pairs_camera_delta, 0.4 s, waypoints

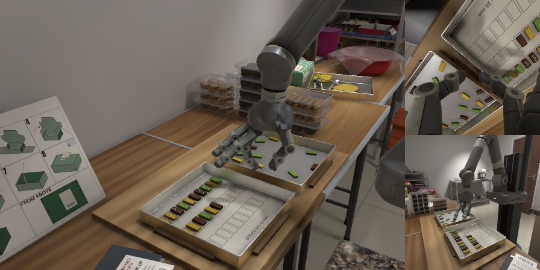R 163 72 1027, -6 90 42, -99 -2 -10, 26, tips 0 -26 176, 30 124 157, 0 23 178, -30 124 158. Camera 608, -1 -90 -43

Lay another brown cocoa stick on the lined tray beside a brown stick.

position x=+93 y=-24 z=+56 rotation rx=+0.6 ry=-28.7 rz=-16.2 grip=+1 thumb thumb_x=+0 thumb_y=+0 thumb_z=+0 index index_x=+0 index_y=+1 index_z=+0 middle middle_x=+0 middle_y=+0 middle_z=+0 ring ring_x=+0 ring_y=+1 ring_z=-1
